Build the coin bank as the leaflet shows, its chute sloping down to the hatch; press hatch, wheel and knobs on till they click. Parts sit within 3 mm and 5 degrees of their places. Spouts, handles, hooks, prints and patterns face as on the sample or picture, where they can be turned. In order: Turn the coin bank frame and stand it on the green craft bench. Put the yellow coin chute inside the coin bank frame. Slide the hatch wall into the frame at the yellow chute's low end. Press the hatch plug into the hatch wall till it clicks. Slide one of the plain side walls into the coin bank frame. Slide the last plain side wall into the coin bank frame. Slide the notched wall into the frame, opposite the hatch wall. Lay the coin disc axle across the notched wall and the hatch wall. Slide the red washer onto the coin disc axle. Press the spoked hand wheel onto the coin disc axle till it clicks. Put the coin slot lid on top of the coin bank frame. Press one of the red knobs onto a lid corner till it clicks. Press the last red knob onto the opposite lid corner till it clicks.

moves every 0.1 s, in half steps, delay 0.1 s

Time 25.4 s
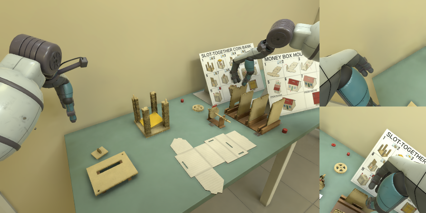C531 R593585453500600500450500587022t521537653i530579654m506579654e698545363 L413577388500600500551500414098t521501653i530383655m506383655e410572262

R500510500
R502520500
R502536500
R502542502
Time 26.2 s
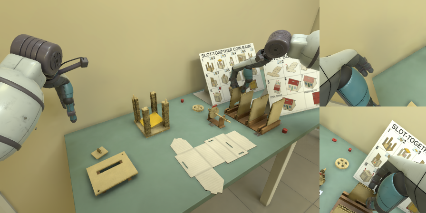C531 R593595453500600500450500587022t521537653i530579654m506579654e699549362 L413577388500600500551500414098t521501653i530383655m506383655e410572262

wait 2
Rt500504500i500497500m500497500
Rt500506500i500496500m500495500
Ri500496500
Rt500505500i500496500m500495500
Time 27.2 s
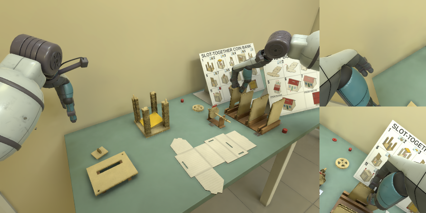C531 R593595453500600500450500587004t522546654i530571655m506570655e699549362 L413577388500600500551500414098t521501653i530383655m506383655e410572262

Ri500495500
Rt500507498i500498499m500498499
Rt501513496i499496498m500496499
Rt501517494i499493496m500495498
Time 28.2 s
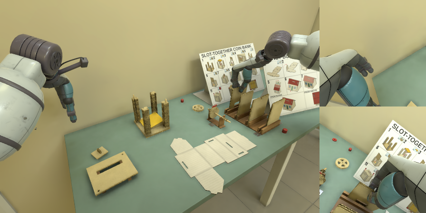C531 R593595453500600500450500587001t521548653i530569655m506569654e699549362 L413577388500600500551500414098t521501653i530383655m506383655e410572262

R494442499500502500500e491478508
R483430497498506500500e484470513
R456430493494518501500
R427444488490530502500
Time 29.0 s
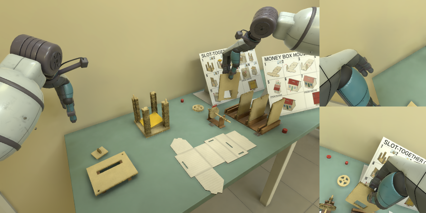C531 R572574449496600491477508597001t522548653i530569655m506569654e679539375 L413577388500600500551500414098t521501653i530383655m506383655e410572262

R410464482490538502500
R408468481488536502500e407468538
R408470483488536502500
R410470482490536502500
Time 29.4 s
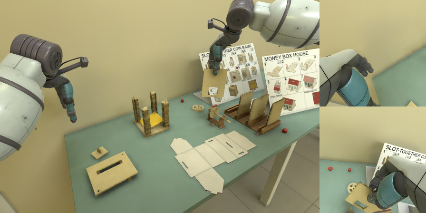C531 R553567445490598485504516599001t522548653i530569655m506569654e660533384 L413577388500600500551500414098t521501653i530383655m506383655e410572262

R410472480490536502500
R410472480490536504500e398474521 Le500500500
R408474481488536504500e395472515
R408474481490536502500e394472509
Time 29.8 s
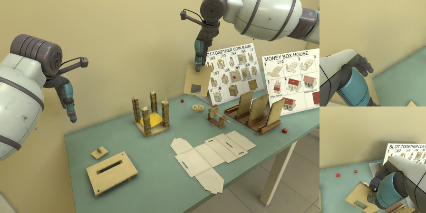C531 R533560440483597480530524592001t522548653i530569655m506569654e638528388 L413577388500600500551500414098t521501653i530383655m506383655e410572262

R408476481490536502500e395462503 Le500496498
R408476481490536502500e397446492
R410480480488538502500e400438484
R410486480488538504500e400454484
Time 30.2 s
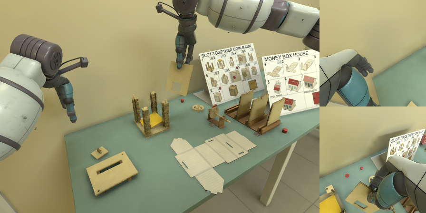C531 R513556436476594478552532579001t522548653i530569655m506569654e616518387 L413577388500600500551500414098t521501653i530383655m506383655e410572262

R410496480490536504500e405462479
R411516478490536504500t502514496e402484482
R414526480490536504500e404506483
R418530483490534504500e412514482
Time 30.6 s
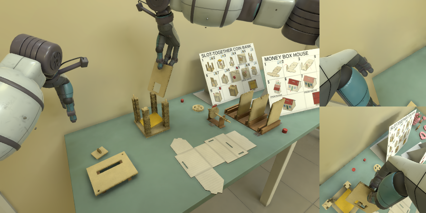C531 R494556432467592478570539559001t522548653i530569655m506569654e595514383 L413577388500600500551500414098t521501653i530383655m506383655e410571262

R437526488492526503500
R458514491496516503500
R483504495498508500500
hold
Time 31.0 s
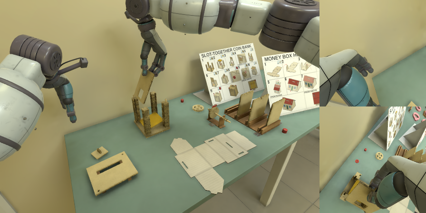C531 R482561429462590479578543544001t522548653i530569655m506569654e583516381 L413577388500600500551500414098t521501653i530383655m506383655e410572262

hold
hold
hold
hold
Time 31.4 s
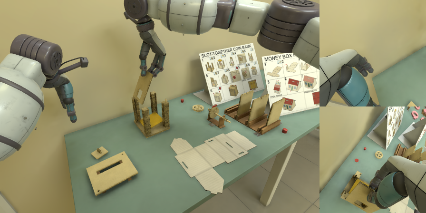C531 R482561429462590479579543544001t522548653i530569655m506569654e584516381 L413577388500600500551500414098t521501653i530383655m506383655e410572262

R498506498502498500500
R496510499504498499500
R496514499504496499500
R498512498504496497500
R500512498
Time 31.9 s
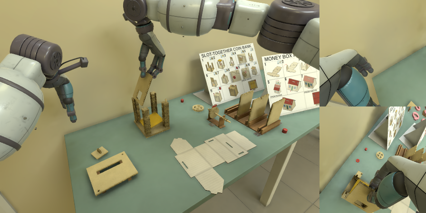C531 R481562429463591481578542546001t522548653i530569655m506569654e584517381 L413577388500600500551500414098t521501653i530383655m506383655e410572262

R500510498
hold
R500504502
R502502502
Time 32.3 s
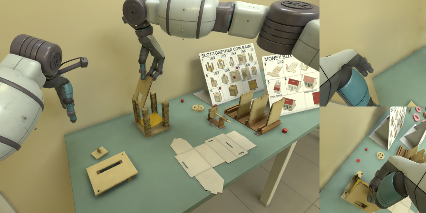C531 R481564429464591481578541547001t522548653i530569655m506569654e584518381 L413577388500600500551500414098t521501653i530383655m506383655e410572262

R504502501
R505500503
hold
R496498499503500495500
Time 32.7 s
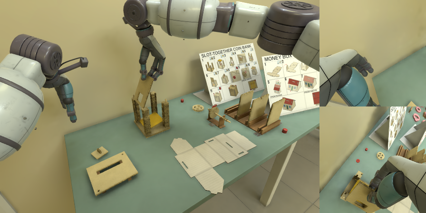C531 R482565429464591481578541547001t522548653i530569655m506569654e584518381 L413577388500600500551500414098t521501653i530383655m506383655e410572262

R487496492508500487500
R473492484513500478500
R462490478516500471500
R458492477519500467500
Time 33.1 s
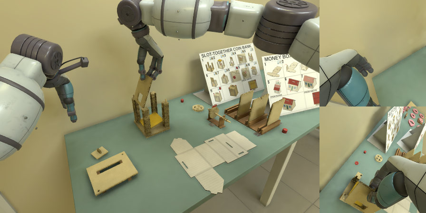C531 R479564427474596487582529549001t522548653i530569655m506569654e573515376 L413577388500600500551500414098t521501653i530383655m506383655e410572262

R458496477519500467500e395484440
R458502477519500468500
R462504478518500471500
R475506486513500482500
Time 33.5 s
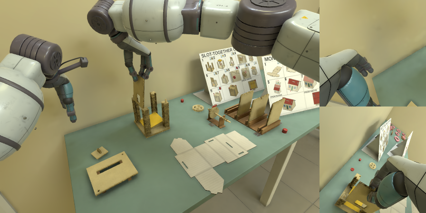C531 R471563423497600499586503551001t522548653i530569655m506569654e552514364 L413577388500600500551500414098t521501653i530383655m506383655e410571262

hold
hold
R502502502500500500500
hold
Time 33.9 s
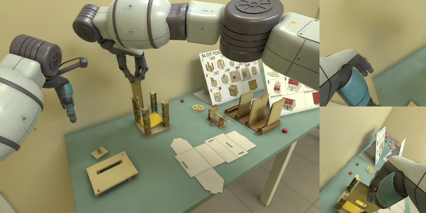C531 R470563422502600503586496551001t522548653i530569655m506569654e550515362 L413577388500600500551500414098t521501653i530383655m506383655e410571262

R498504500
R500514500e504498501
R502528502498500500500e503508506
R502546502e507530515
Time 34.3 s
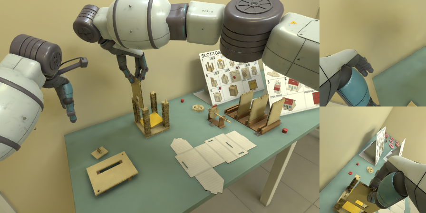C531 R470565422503600503586496551001t522548653i530569655m506569654e550515362 L413577388500600500551500414098t521501653i530383655m506383655e410571262

R500564502e511546520
R498578502e509546519
R498582502e504542513
R500580500e504538512
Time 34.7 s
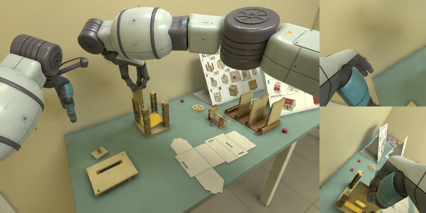C531 R470577422502600503586497551001t522548653i530569655m506569654e551523366 L413577388500600500551500414098t521501653i530383655m506383655e410572262

R500576500
R500562502500500502500
R500550500
R500538500e504536510
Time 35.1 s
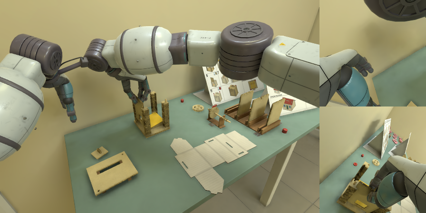C531 R470590422502600503586497551001t522548653i530569655m506569654e552530368 L413577388500600500551500414098t521501653i530383655m506383655e410572262

R498530500
Rt501513496i500490496
R500506500
R500500500
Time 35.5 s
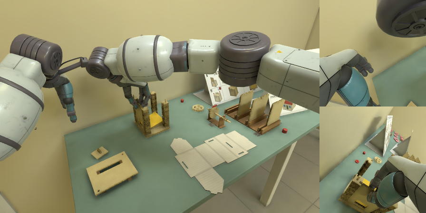C531 R470595422502600503586497551001t522548653i530569655m506569654e552534368 L413577388500600500551500414098t521501653i530383655m506383655e410571262

hold
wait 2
Le497490496
Le492472489
Le487458484
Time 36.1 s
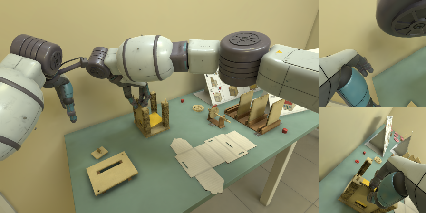C531 R470594422502600503586497551001t522548653i531569654m506569654e552534368 L413577388500600500551500414098t521501653i530383655m506383655e409569261

Le487454482
Le489454482
L500500500e491456485
Le491456485
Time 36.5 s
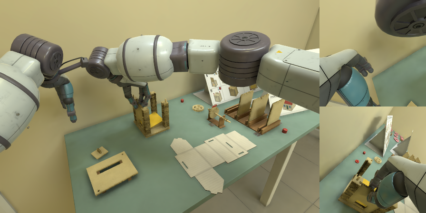C531 R470594422502600503586497551001t522548654i531569654m506569654e552534368 L413577388500600500551500414098t521501653i530383655m506383655e407559258

Le493460485
L498500498e494456487
Le496458487
Le496466490
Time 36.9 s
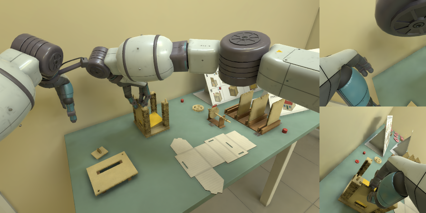C531 R470595422502600503586497551001t522548653i531569654m506569654e552534368 L413577388500600500551500414098t521501653i530383655m506383655e406551255

hold
hold
hold
hold
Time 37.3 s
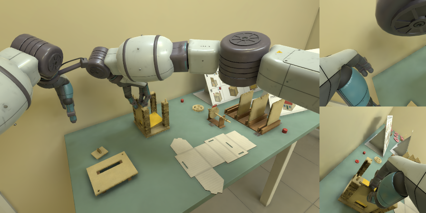C531 R470595422502600503586497551001t522548654i531569654m506569654e552534368 L413577388500600500551500414098t521501653i530383655m506383655e405548254

hold
Li500499500m500501500
Lt500503500i498496500m500517497
Lt500507500i495492499m501547477
Lt500511499i493490498m502555455
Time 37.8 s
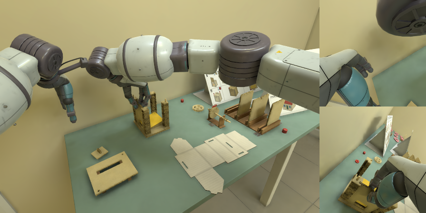C531 R470594422502600503586497551001t522548654i531569654m506569654e552534368 L413577388500600501551500414092t521505653i528379654m506405649e405548254

Lt500509499i494492498m502538449
Lm502517467
Lm501505487
Lm501502492
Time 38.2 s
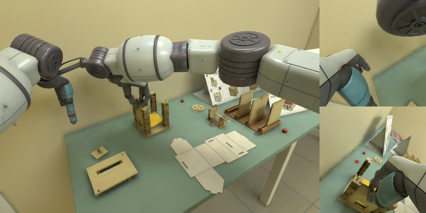C531 R470594422502600503586497551001t522548654i531569654m506569654e552534368 L413577388500600501551500414085t521514652i522370652m508445599e405548254

hold
hold
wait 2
Ri499491497 L500502500t500497501i500503501
Rt501506498i499496498m500497499 L504506499500504502500t500491501i500511502
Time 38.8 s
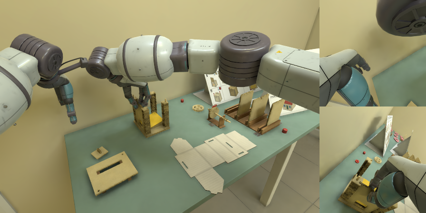C531 R470594422502600503586497551001t522548654i531569654m506569654e552534368 L413577388500600501551500414085t521514652i522371652m509445593e405548254

Rt500499500i501500500m500501500 L508512497501510508500t500488501i500514502
Ri500501500 L513520496502518514500t500488501i500514501
R500498500m500501500 L517528493503524518500t500489500i500511500
R500484500t500499500i500501500m500501500 L521534493504528522500t500489500i500511500
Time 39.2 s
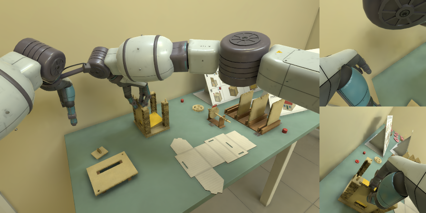C531 R470594422502600503586497551004t522546654i531570655m506570655e552534368 L415580387493600502543505410064t521500653i522387655m509445593e405550251

R500466500i500501500m500502500 L521536493504530522500t500489500i500511500
R500444500500494500500t500494500i500505500m500505500 L521534493504530522500t500489500i500511500
R500434500500486500500t500492500i500508500m500508500 L521534493504530524500t500489500i500511500e498506476
R502452500500474500500i500506500m500506500 L523536490504530524500t500490500i500511500e498506476
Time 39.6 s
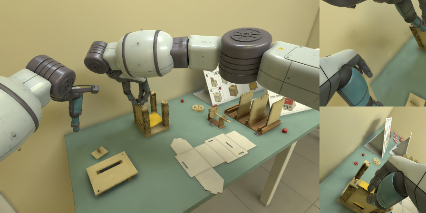C531 R469586422502600503584497554011t522543654i530574655m506574655e554528368 L418587386477597507521512403043t521487653i522401655m509445593e404552246

R502482500502466500500m500503500 L523534490504530522500t500491500i501511500e498508474
R502502500502462498500t500499500i499500500 L523538492504530522500t500491500i501511500e498512476
R500500500500462500500i499500500 L519536493504530522500t500490500i501510500e498508474
R502500498500462500500 L519536491504532522500t500490500i500505500
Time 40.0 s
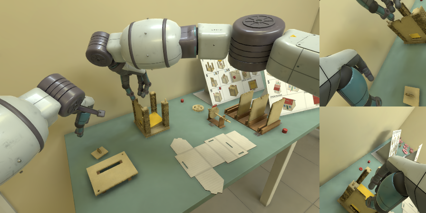C531 R470582422502600504568496573020t522537654i530578655m506578655e562523373 L422594385463591516497516401025t521475653i523414655m509446593e404554241

R502498498500460500500 L521534491504532522500t500498500i500501500
R502498498500460500500 L520536489504530522500t501495499i501507499m500500498
R502500500500462500500e546486519 L519538491504530522500t500499500i500501500m499500500
R502500500500462500500 L519536491504530522500t500496500i500501500
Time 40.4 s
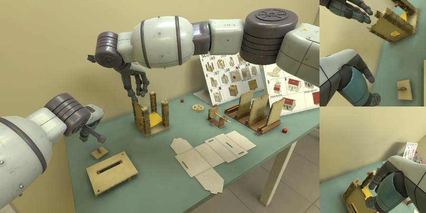C531 R470582422501600505545495589021t522537654i530578655m506578655e572521377 L426601383453584528472516405014t522468653i523421654m509445592e404556236

R502500500500462500500 L519536491504530522500t500494499i500504499m499500500
R502498498500462502500e547488517 L517534491504530522500t501486496i502514496m500500496
R502498498500462502500 L517534491503528520500t500499500i500499500m501500500
R502498500500462500500 L513526492503522516500
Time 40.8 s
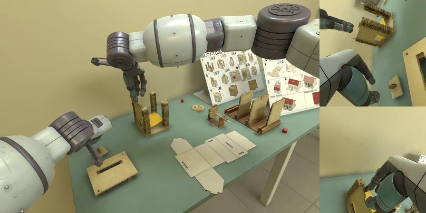C531 R470581422500600506518494598021t522537654i530578655m506578655e582518381 L430608382447575541450511414001t522458651i525429652m508445590e404558232

R502500500500460500500 L507518495502514510500m500500502
R500500500500460502500 L504508499501506504500
R502502500500462502500e549504514
R502502500500462502500 L500500500e500496502
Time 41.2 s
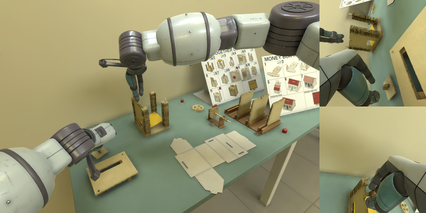C531 R470581422499600507489493599021t522537654i530578655m506578655e591519384 L431611382447571546442509419011t521464653i523421654m509446593e404559231

R502502500500464502500 Le500494502
R502500500500478502500
R502504500498492500500
hold
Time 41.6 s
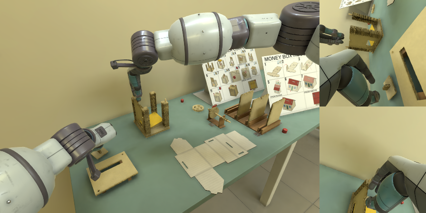C531 R471582421497600507469492595021t522537654i530578655m506578655e597520385 L431611381447571546442509419011t521464653i523420654m508446593e404558231

hold
R500500498500484500500
R500500500500468502500
R502500502500462502500
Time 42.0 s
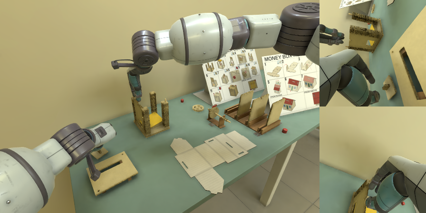C531 R470582421497600506462493592021t522537654i530578655m506578655e600521386 L431611381447571546442509419011t521464653i523420654m508446593e404558231

R504502501500462502500e538510510
R502504500500460500500
R502502500500460500500
R500502500500460502500
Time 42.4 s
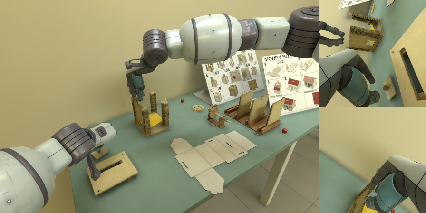C531 R471582421495600506437492577021t522537654i530578655m506578655e607524388 L431611381447571546442509419011t521464653i523420654m508446593e404558231

R502500500500462502500
R502502500500462502500e521514505
R502502500500462502500
R500500502500460502500
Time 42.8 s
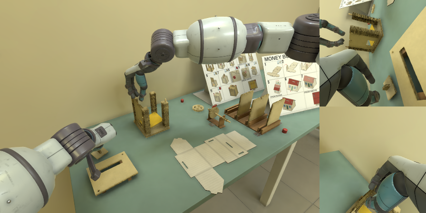C531 R471582421493600505418491557021t522537654i530578655m506578655e611528389 L431611381447571546442509419011t521464653i523420654m508446593e404557231

R500504500498460500500
R500502502498462500500
R500500502500462502500
R500502500500460502500
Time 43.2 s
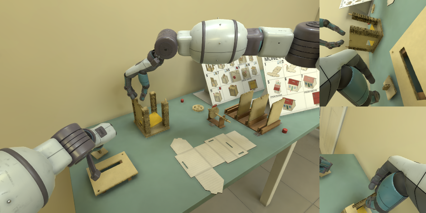C531 R471582421491600503405491531021t522537654i530578655m506578655e612535390 L431611381447571546442509419011t521464653i523420654m508446593e404557231

R500502500500460502500
R500502500500460502500e482530503
R500502500500460500500
R500500500500462500500
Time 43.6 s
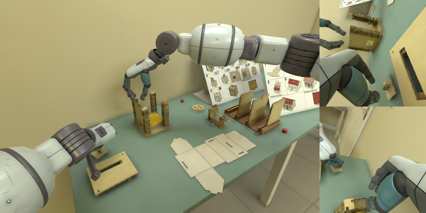C531 R471583421489599501401489503020t522537654i530578655m506578655e610542390 L431612381447571546442509419011t521464653i523420654m508446593e404558231

R500498502498462500500
R500502502498462500500
R498502502500460500500
R498504500500462500500e456510491
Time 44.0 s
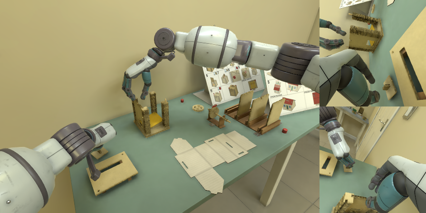C531 R471583421489599497404489475020t522537654i530578655m506578655e602548389 L431611381447571546442509419011t521464653i523420654m508446593e404558231

R498502500500464500500
R500500500500472500500
R500502500500482500500
hold
